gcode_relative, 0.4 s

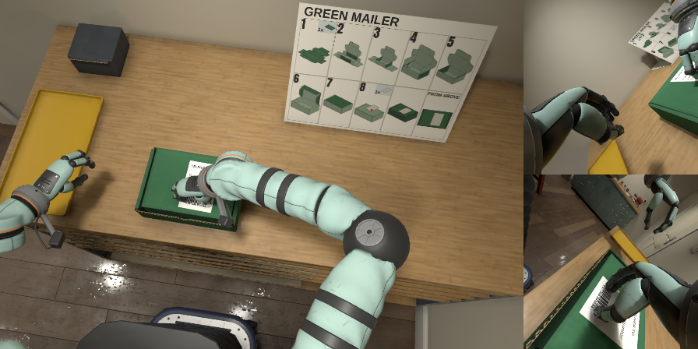R 451 -17 80, 0 0 -100, 5 100 0, 36, tips 12 14 104, 18 63 105, 4 63 104. L 454 199 171, 46 -13 -88, -85 24 -47, 15, tips 13 -25 104, 20 -53 105, 6 -53 106. Base. Camera 214 -200 950, 34 5 -94, 14 -99 0

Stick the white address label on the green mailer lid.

T1 G91 G1 X0.4 Y-0.3 Z5.8 A0.0 B0.0 C0.0 S36.4
T1 M100 (middle) 0.0 0.9 1.0
T2 G91 G1 X0.0 Y-0.6 Z0.0 A0.0 B0.0 C0.0 S15.0
